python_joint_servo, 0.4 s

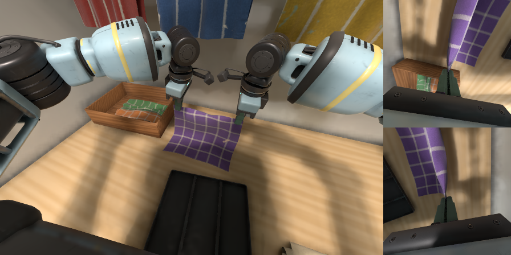R joints 128 20 -86 85 90 -91 -19, 577 -65 145, 13 5 -99, 99 -11 13, 2. L joints 134 24 -96 81 90 -94 -40, 606 149 147, 13 15 -98, -99 11 -12, 2. Torso joints 343. Base. Head 12 45. Camera 215 17 446, 69 15 -71, 21 -98 0
right.servo_j([2.235, 0.353, -1.503, 1.484, 1.568, -1.589, -0.331])
right.gripper.move(0.002)
left.servo_j([2.336, 0.414, -1.669, 1.413, 1.570, -1.645, -0.694])
left.gripper.move(0.002)
torso.move(0.343)
base.move(0.000, 0.000, 0.000)
head.move(0.211, 0.784)

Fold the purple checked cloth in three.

right.servo_j([2.232, 0.352, -1.504, 1.479, 1.566, -1.587, -0.334])
right.gripper.move(0.000)
left.servo_j([2.332, 0.410, -1.670, 1.407, 1.566, -1.641, -0.696])
left.gripper.move(0.000)
head.move(0.209, 0.786)
